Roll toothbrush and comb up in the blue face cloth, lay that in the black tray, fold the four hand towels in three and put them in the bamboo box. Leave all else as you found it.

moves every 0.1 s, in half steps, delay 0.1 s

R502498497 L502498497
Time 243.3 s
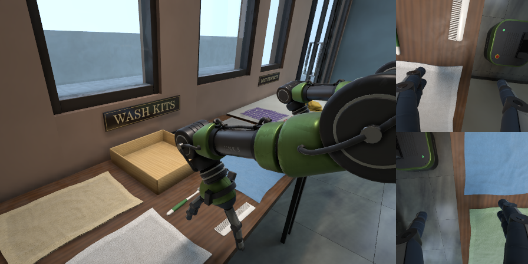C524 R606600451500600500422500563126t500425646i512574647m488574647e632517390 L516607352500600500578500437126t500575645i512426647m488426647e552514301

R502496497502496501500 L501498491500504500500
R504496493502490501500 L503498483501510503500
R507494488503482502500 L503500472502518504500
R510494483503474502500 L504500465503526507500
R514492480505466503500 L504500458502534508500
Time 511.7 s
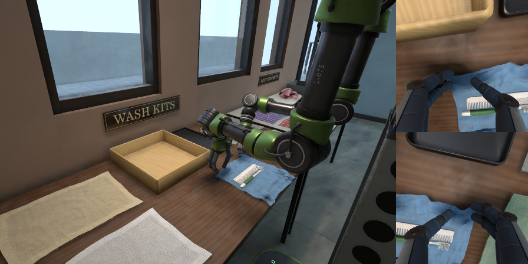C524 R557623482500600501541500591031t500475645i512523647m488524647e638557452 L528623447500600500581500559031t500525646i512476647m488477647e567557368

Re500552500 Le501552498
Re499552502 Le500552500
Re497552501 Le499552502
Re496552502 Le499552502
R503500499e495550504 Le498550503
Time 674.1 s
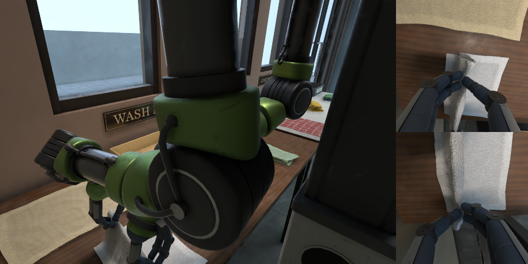C524 R481607330500600499566501575000t500490645i512507647m488508646e560532392 L450607357500600500566500575000t500508645i512493647m488492647e507530296

R523498523 L522498525
R525506524 L523506523
R525512524 L523512523
R523516523 L523516523
R523518523 L522518525
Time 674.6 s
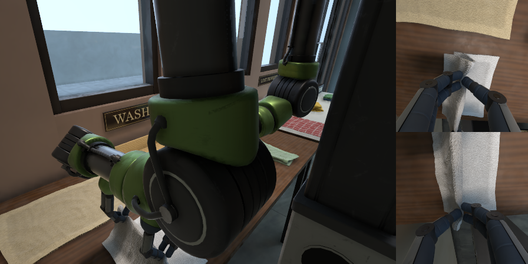C524 R486608335500600499566501575000t500490645i512507647m488508646e566531396 L455608362501600500566500575000t500508645i512493647m488492647e506529294

R523520523 L522518525
R525520524 L522518525
R523520523 L522518525
R523520523 L523518523
R523520523 L523520523
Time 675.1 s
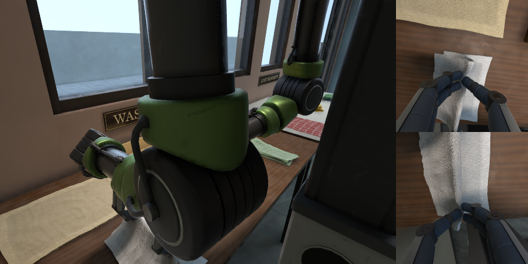C524 R491612340500600499566501575000t500490645i512507647m488508646e571531399 L460612367501600500566500575000t500508645i512493647m488492647e504530294

R523520523 L523520523
R523522523 L521522524
R523522523 L522522522
R523522521 L522522522
R523522521 L522520522
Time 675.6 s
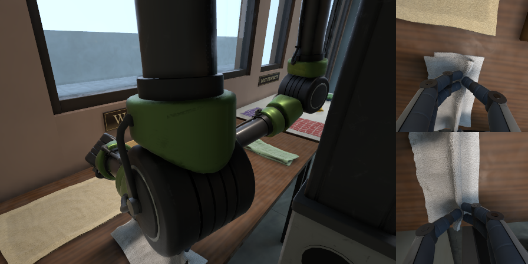C524 R496617346500600499566501575000t500490645i512507647m488508646e576530402 L465618373501600500566500575000t500508645i512493647m488492647e500530294

R522522522 L522520522
R522520522 L520520521
R520518521 L518518520
R519516518 L518516517
R517514515 L516512516
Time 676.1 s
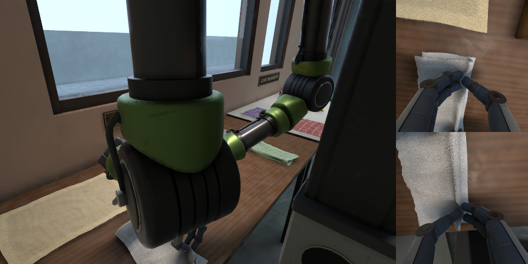C524 R500622351500600499566501575000t500490645i512507647m488508646e579529403 L469622377501600500566500575000t500508645i512493647m488492647e498531296

R513510513 L513510513
R509506508
L505502503
L502500501
hold
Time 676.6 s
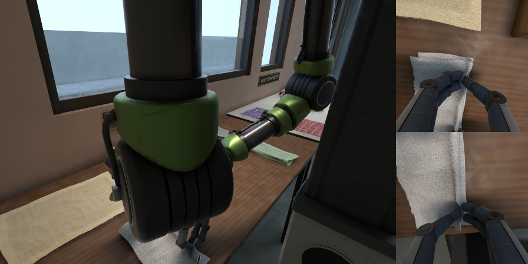C524 R502623353500600499566501575000t500490645i512507647m488508646e581529404 L471623380501600500566499575000t500508645i512493647m488492647e496531297

hold
hold
R501500498
L498500499
R502500497
hold
R501500498
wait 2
R503502499t500528483i500477488m500478489 L502502501t500471482
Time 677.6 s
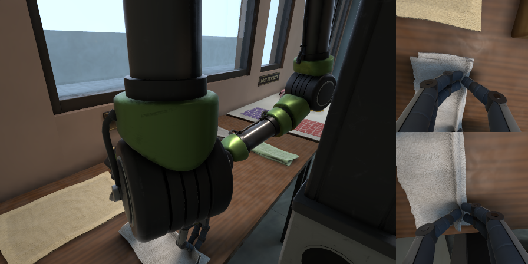C524 R502623353500600499566501575000t500490645i512507647m488508646e581529404 L471623380501600500566499575000t500508645i512493647m488492647e496531297

R503506502t500519489i500486492m500487493 L503504502t500481488i500514492m500514492
Rt500500497i500503498m500503498 L503506502t500501497i500497498m500497498
R502506501t500487500i500515500m500514500 L502506501t500515500i500485500m500486500
Rt500484501i500517501m500516501 Lt500518501i500483501m500483501
R501502498t500484502i500516501m500514502 Lt500518501i500484501m500484501
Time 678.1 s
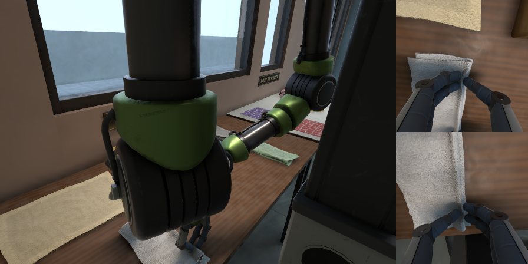C524 R503625353500600499566501575018t500482645i512517646m488518646e581529404 L471624380501600500566499575018t500518645i512483646m488483646e496531298

Rt500493501i500508501m500507501 Lt500508500i500493500m500493500
Ri500502500m500502500 Lt500501500i500498500m500498500
R501496498t500501500 L501496498
R501490498 L501490498
R501480498 L501480498
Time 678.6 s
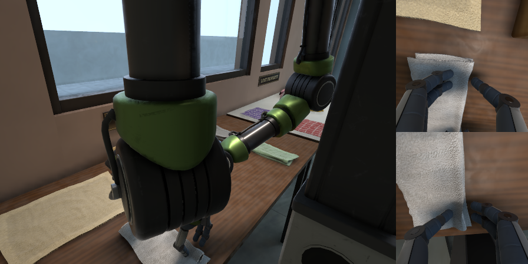C524 R503624353500600499566501575032t500475646i512524647m488524646e581529404 L471624380501600500566499575032t500525645i512476646m488476646e496531298

R500474500 L501474498
R502480501 L501480498
hold
R501496498
L500498500
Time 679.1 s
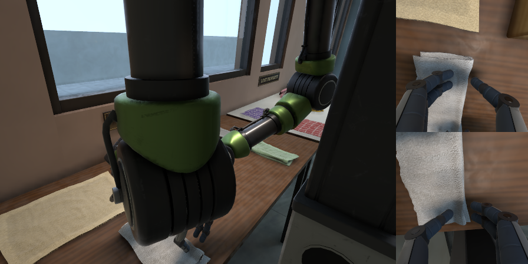C524 R503621353500600499566501575031t500475646i512524647m488524646e583528404 L471621380501600500566499575031t500525645i512476646m488476646e497531296

hold
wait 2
R500486500 L500484500
R498472499 L498466499
R496458500 L495450497500498500500
R491450499502500501500 L487442495
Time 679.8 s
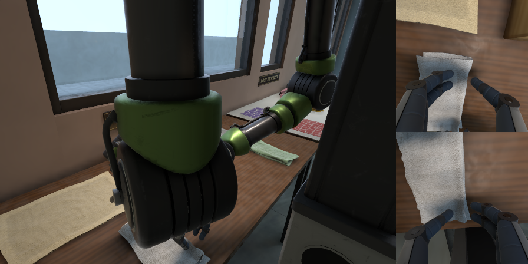C524 R502617353500600499566501575031t500475646i512524647m488524646e584528405 L471616380501600500566499575031t500525645i512476646m488476646e497531295

R484442500 L477436491502498501500
R478440498503500502500 L468432488502500504500
R470442499505500503500 L461436484
R469448498 L459444483501500505500
R470454499502498504500 L461452484
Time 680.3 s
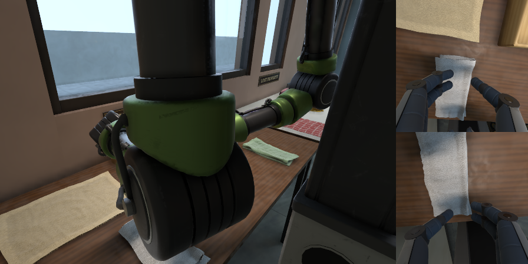C524 R498605353498600501566500575031t500475646i512524647m488524646e584528405 L464603378499600502566499576031t500525645i512476646m488476646e500530293

R478464498 L468460488501498503500
R485476498 L479474492
R494488499502500501500
R498496499
hold
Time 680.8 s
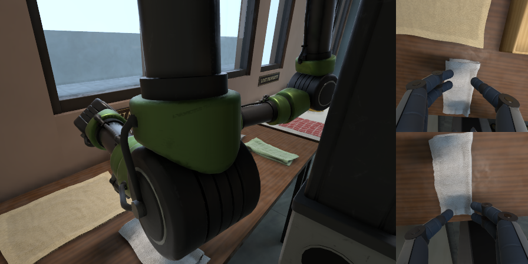C524 R494599353497600502565501576031t500475646i512524647m488524646e582529403 L459597376498600502565500576031t500525645i512476646m488476646e502530293

hold
R491494504 L490494501
R478488510 L475488504501500503500
R459480518 L455478508
R446474524502500501500 L439472513502500504500
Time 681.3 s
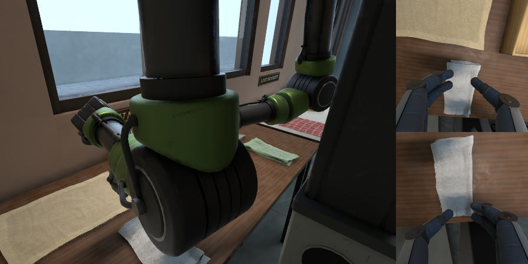C524 R491598354497600502565501576031t500475646i512524647m488524646e582529403 L456596376497600502565500576031t500525645i512476646m488476646e501530294

R433468527 L424466515
R426462530503500502500 L415462514502502504500
R421460532 L411458517502502504500
R420460534503502502500 L411458517504502505500
R420460534 L411458517
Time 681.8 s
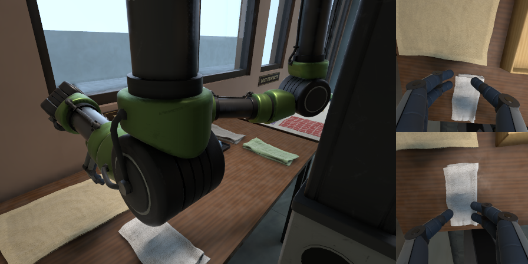C524 R474590361496600503566500575031t500475646i512524647m488524646e571531395 L437587380494600505566500575031t500525645i512476646m488476646e492532306

R422460533 L411458517502500504500
R422460533501500503500 L408458517501500505500
R422460533502500504500 L411458517501500505500
R422460533 L411458517503500507500
R422460533 L411458517
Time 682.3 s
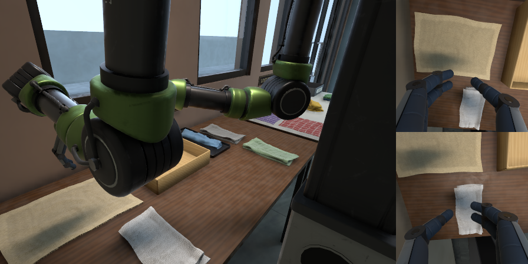C524 R458582368494600504566501575031t500475646i512524647m488524646e559532392 L418579383492599507566500575031t500525645i512476646m488476646e482531314

R421460535503500502500 L411458517504502505500
R421460535 L411456517502502504500
R422460533502502504500 L411456517504502505500
R424460534 L413458518
R428462531 L419460515501500505500
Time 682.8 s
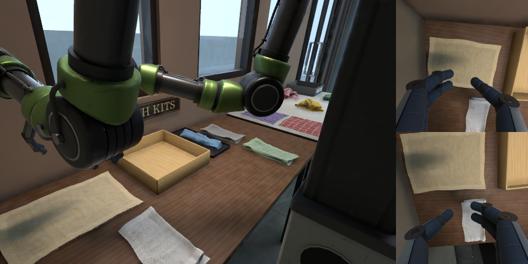C524 R440574375493600506566500575031t500475646i512524647m488524646e543530391 L398570387489599509567500575031t500525645i512476646m488476646e467527323

R434464528502500501500 L426464514501500505500
R449470523502500501500 L442470512
R464478518 L457476509
R480486509 L476484505502500501500
R493492503501500503500
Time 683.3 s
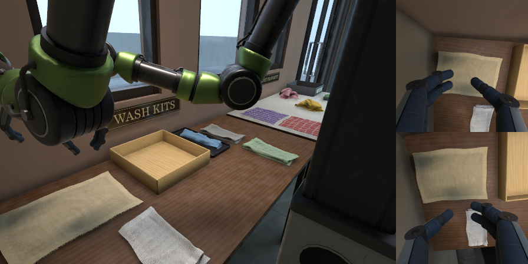C524 R427568381493600506567500575031t500475646i512524647m488524646e529526392 L384564390487599510567501575031t500525645i512476646m488476646e454522328

hold
L504498500
hold
hold
hold
L504498500
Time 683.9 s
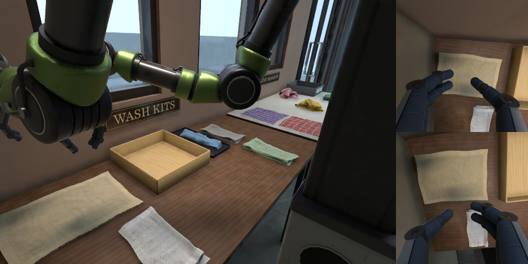C524 R426567381492599507567500575031t500475646i512524647m488524646e528526392 L383563390487599511567501575031t500525645i512476646m488476646e453521329

R503498502
L506498501
hold
hold
hold
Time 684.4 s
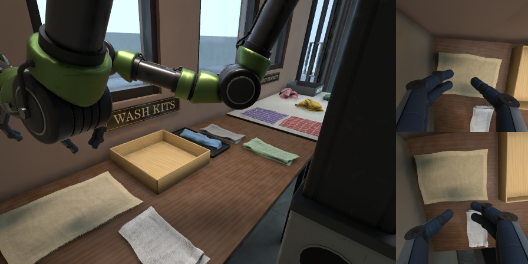C524 R426567381492599507567500575031t500475646i512524647m488524646e528526392 L383563390487599511567501575031t500525645i512476646m488476646e453521329

R503500499
R503506499e497506501 L503506499e499506502
R503520499e497520501 L503518499e499520502
R504536500e497536501 L503536499e499536502
R504550500e497546501 L503550499e499546502
R502560501e497550501 L502560501e499550502
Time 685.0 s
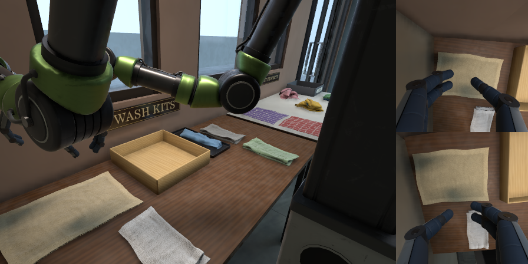C524 R427572381492599507567500575031t500475646i512524647m488524646e528529392 L383568390487599511567501575031t500525645i512476646m488476646e453524329

R502558501e497550501 L502556501e499550502
R503552499e497550501 L502552501e499550502
R503550499e497550501 L503550499e499550502
R504550500e497550501 L504548500e499550502
R504548500e497550501 L504546500e499550502
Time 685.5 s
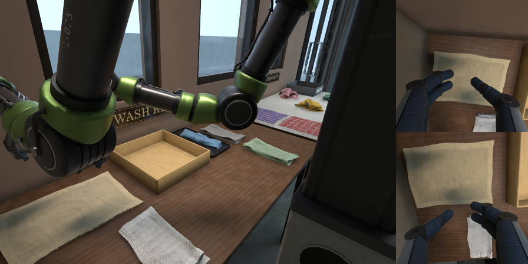C524 R426584381492599507567500575031t500475646i512524647m488524646e529540392 L383580390487599511567501575031t500525645i512476646m488476646e453535329

R503546499e497550501 L503546499e499550502
R502548501e497550501 L503548499e499550502
R502548501e497550501 L503548499e499550502
R502544501e497550501 L502544501e498550503
R503532499e496544500 L502530501e496544502
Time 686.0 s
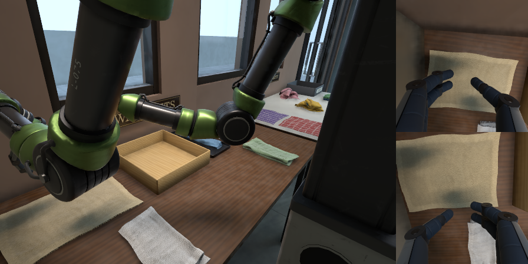C524 R426596381492599507567500575031t500475646i512524647m488524646e528554392 L383592390487599511567501575031t500525645i512476646m488476646e454549328

L502514501
hold
hold
hold
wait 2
R496506495 L500508500
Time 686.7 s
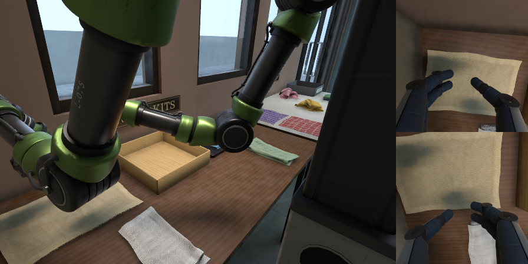C524 R426598381492599507567500575031t500475646i512524647m488524646e528557392 L383594390487599511567501575031t500525645i512476646m488476646e453552329

R490514489498500499500 L498514499498500499500
R483520481498502496500 L496522500497500498500
R479524476496502495500 L494526499496502495500
R474530473496502495500 L491534499496502495500
R471534471493502496500 L488536497495502492500
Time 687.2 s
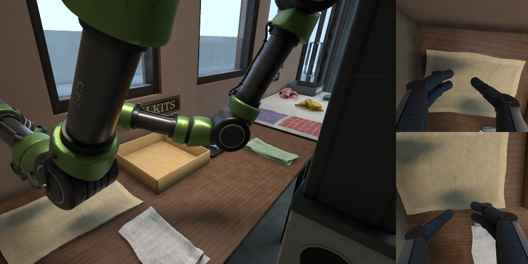C524 R424602378494600506567500574031t500475646i512524647m488524646e525556391 L382598390488599509567501574031t500525645i512476646m488476646e452552329

R467536469493502496500 L487540499495500492500
R468536467493502496500 L488540497495502492500
R468536464494502494500 L489542498494502494500
R469536465 L491542499494502494500
R470538468497500498500 L491542499494500494500
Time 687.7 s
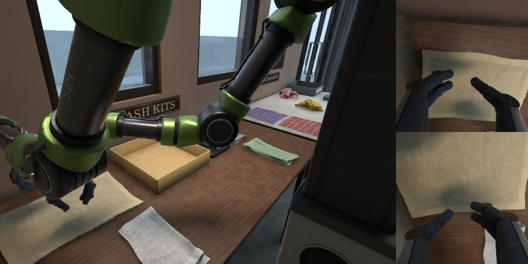C524 R416610371498600501568500573031t500475646i512524647m488524646e516551389 L379607390494600506568500573031t500525645i512476646m488476646e446548332

R473538470 L494544499496500495500
R475538471 L496546500496500495500
R477536472 L500546500496502495500
R479536476 L500544500
R483534481 L501540498497502498500
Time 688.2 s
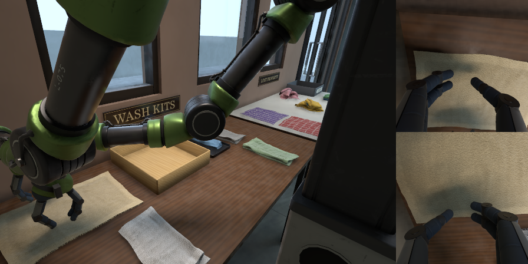C524 R409619364500600500568500573031t500475646i512524647m488524646e505544386 L377619390499600502568499573031t500525645i512476646m488476646e439542335

R489530487 L501536498
R494524490 L500528500
R499520495 L503522499
R501516498 L504514500
L504508500
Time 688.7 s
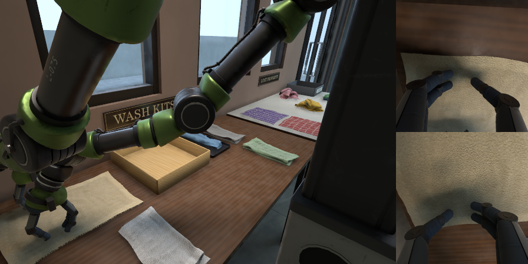C524 R407625361499600500568501573031t500475646i512524647m488524646e500540384 L377626389500600500569500572031t500525645i512476646m488476646e436539337

hold
R504498500
R504498500
L503496499
hold
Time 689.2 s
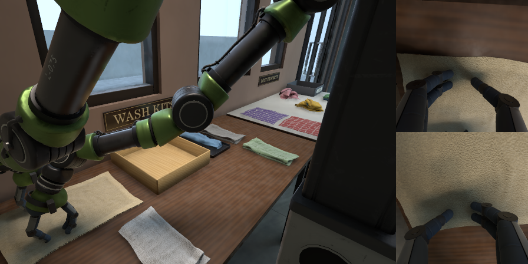C524 R407627361499600500568501573031t500475646i512524647m488524646e499540384 L377627390500600500569500573031t500525645i512476646m488476646e436539338

hold
hold
R503496499 L504496498
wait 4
R504500500
L504502500
R504502500 L504504500
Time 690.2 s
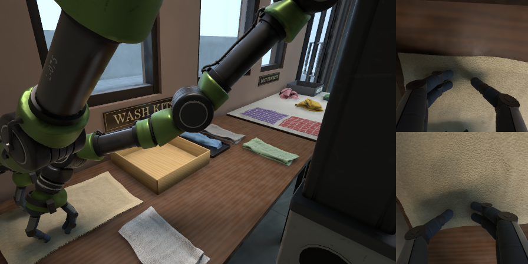C524 R407627361499600500568501573031t500475646i512524647m488524646e499539384 L377627389500600500569500573031t500525645i512476646m488476646e436539337

R502502501 L504504500
R502502501 L502504501
L503506499m500501500
R504502500 L503504499
hold
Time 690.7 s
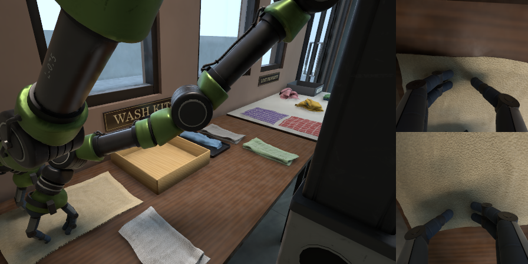C524 R407627361499600500568501573031t500475646i512524647m488524646e499539384 L377628389500600500569500573031t500525645i512477646m488476646e435538338

hold
Li500500501
Lm500501501
L504502500
Rm500500501
hold
Rt500504500i500496500m500496500 Lt500496500i500504500m500505500
Rt500505500i500495500m500495500 Lt500495500i500505500m500506500
R503502499t500505500m500494500 Li500505500
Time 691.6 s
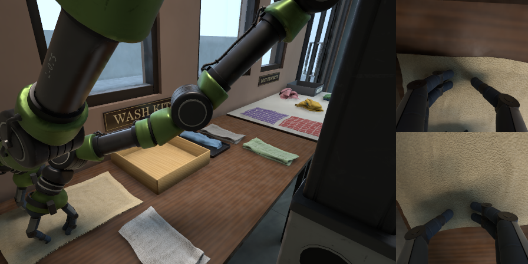C524 R407628361499600500568501573028t500477646i512523647m488522647e499539384 L377628389499600500569500573028t500523645i512478647m488478647e435538338

R503504499t500505500i500495500m500495500 Lt500495500i500505500m500506500
Rt500505500i500495500m500495500 Lt500495500i500505500m500506500
Rt500505500i500495500m500495500 Lt500495500i500505500
Rt500505500i500495500m500495500 Lt500495500i500505500m500505500
Rt500505500i500495500m500495500 Lt500495500i500505500m500505500
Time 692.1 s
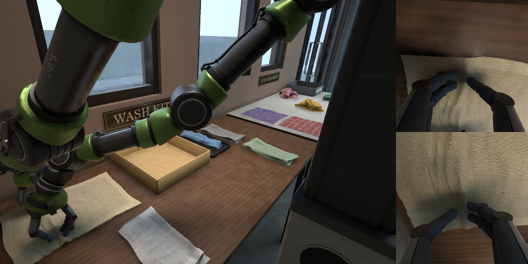C524 R407628361499600500568501573016t500483646i512517646m488516647e498538384 L377628389499600500569500572016t500517645i512484646m488485647e435538338

Rt500506500i500495500m500495500 Lt500495500i500505500m500506500
Rt500506499i500495500m500495500 Lt500495500i500505500m500506500
Rt500507499i500495500m500495500 Lt500495500i500505500m500506500
Rt500507499i500496500m500496500 Lt500495500i500504500m500506500
Ri500496500m500496500 Lt500495500i500505500m500506500
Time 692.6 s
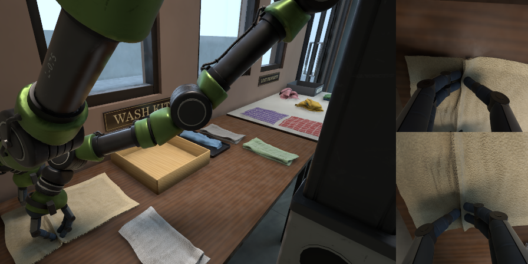C524 R406628361499600500568501573004t500489646i512510647m488510647e498538384 L377627389500600500569500573003t500511646i512491647m488491647e435538338

Rt500501499i500495500m500495500 Lt500499499i500505500m500502499
Ri500494500m500497500 Lt500499499i500506500m500501499
Rm500499500 L503504499i500507499
Ri500494500m500501500 Lt500497499i500503499m500503499
Rt500513494i500492496m500491496 Lt500487494i500510495m500511496
Rt500524488i500484491m500483492 Lt500477487i500517490m500518491
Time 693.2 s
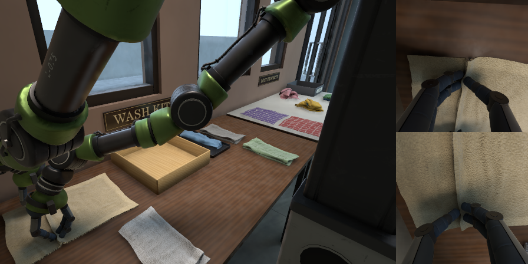C524 R407628361499600500568501573003t500487647i512506647m488508647e498538384 L377627389499600500569500573001t500511646i512494648m488492647e435538338

Rt500531481i500478487m500477488 L504502500t500471482i500523487m500523488
R504502500t500530482
R504502500i500479488 L503500499
hold
L503502499
R504504500
L503504499
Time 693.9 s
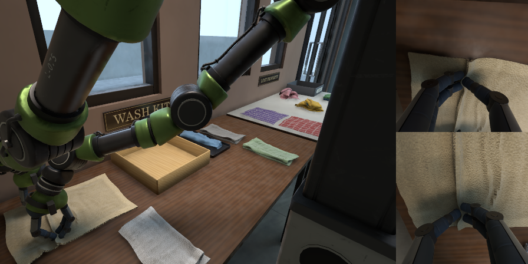C524 R406628361499600500568501573000t500489645i512505646m488507646e498538384 L377628389500600500569500572000t500509644i512496646m488495646e435538338

hold
L503502499
hold
hold
L503504499
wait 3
R506498501 L504498500
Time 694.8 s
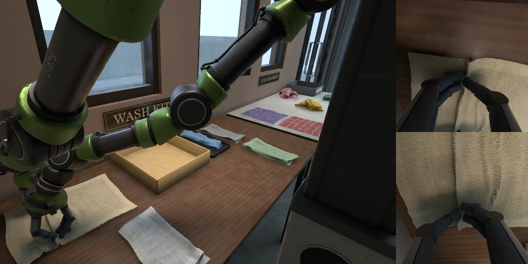C524 R406628361499600500568501573000t500489645i512505646m488507646e498538384 L377628389500600500569500572000t500508644i512495646m488495646e435538338

R509492505498502499500 L507492504501498498500
R512486507 L509484508
R515478509 L513476510
R518472513500500500500 L518472513
R521470515 L520470514
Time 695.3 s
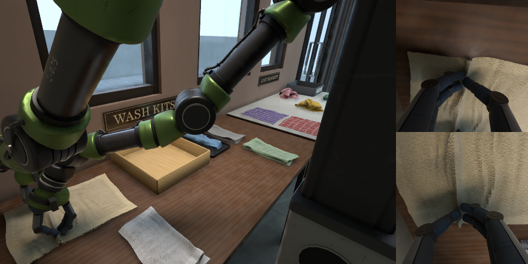C524 R408626362500600499569501572000t500490645i512505646m488507646e501541385 L378626391501600501568499573000t500508644i512496646m488495646e437540337

R522470518 L522470518
R522472518 L521470519
R523472521 L520470521
R521472519 L521472519
R523472521 L523472521
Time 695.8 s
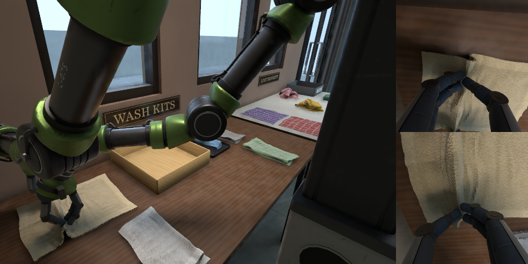C524 R412619366500600499569501572000t500490645i512505646m488507646e509547387 L382619395501600501568499573000t500508644i512496646m488495646e442543337

R524472519 L524472522
R524474522 L524472522
R524474522 L524474522
R526476523 L523476523
R526478523 L525476524
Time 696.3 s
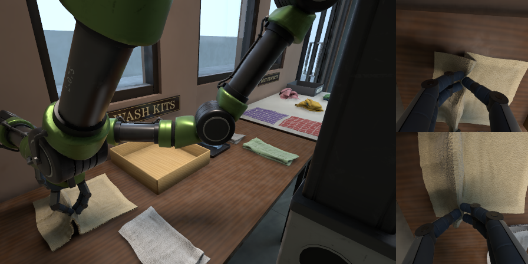C524 R417613372500600499569501572000t500490645i512505646m488507646e516551390 L387613400500600501568499573000t500508644i512496646m488495646e446546338

R526478523 L526476523
R524478522 L524476522
R526478523 L526478523
R525478524 L523478523
R526480523 L525478524
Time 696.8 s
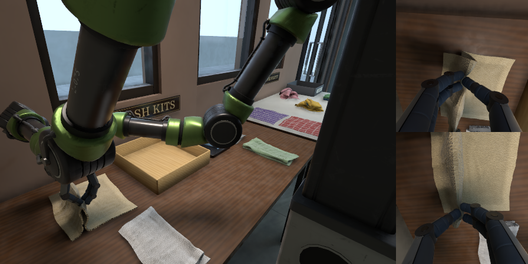C524 R422609376500600499569501572000t500490645i512505646m488507646e520554391 L392609404501600501568499573000t500508644i512496646m488495646e448547339

R526482523 L525482524
R526490523 L525490524
R526498523 L525498524
R526506523 L525504524
R526510523 L526510523
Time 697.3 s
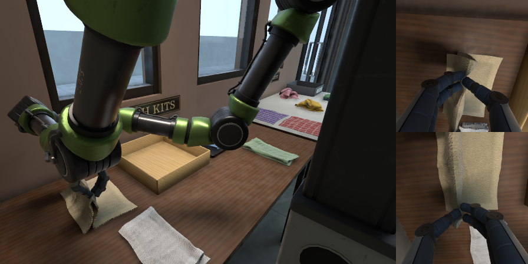C524 R427607381500600499569501572000t500490645i512505646m488507646e525556393 L397607410501600501568499573000t500508644i512496646m488495646e451547340

R528516524 L526514523
R526516523 L526518523
R526518523 L525518524
R527518525 L525518524
R527518525 L525516524
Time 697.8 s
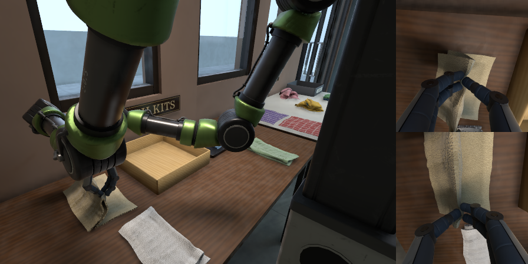C524 R432610387500600499569501572000t500490645i512505646m488507646e530558394 L402611415501600501568499573000t500508644i512496646m488495646e453548342

R526520523 L526518523
R526520523 L526518523
R524520522 L526520523
R524520522 L523520523
R524520522 L524520522
